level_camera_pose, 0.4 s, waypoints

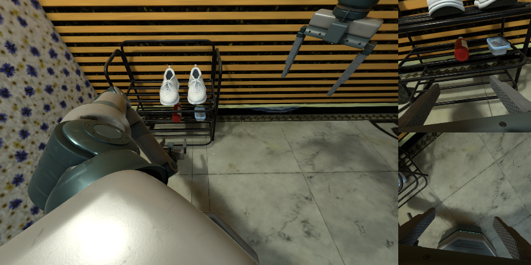R 332 270 418, 0 100 0, 72 0 -69, 128. L -144 727 522, -3 44 90, 100 0 4, 110. Camera 1037, 0 78 62, 100 0 0
R583568354500600500572500431128 L464682381497544590600500504110

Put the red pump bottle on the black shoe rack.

done
